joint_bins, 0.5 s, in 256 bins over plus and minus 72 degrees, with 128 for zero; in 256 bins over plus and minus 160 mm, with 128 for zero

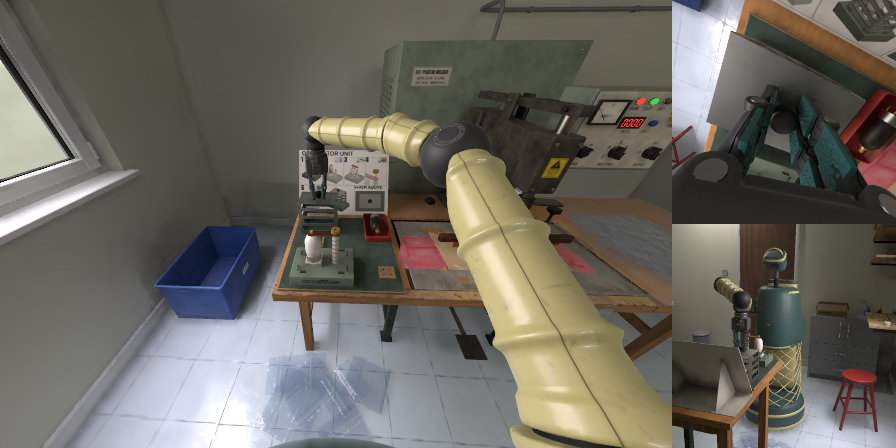R joints 114 0 59 52 -53 -83 34, 926 114 177, 0 -1 -100, 16 -99 1, 25. Torso joints 456. Head 3 34. Camera 139 4 572, 82 4 -57, 5 -100 0

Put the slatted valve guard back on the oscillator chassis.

133 128 128 127 131 123 127 31 128 128 128
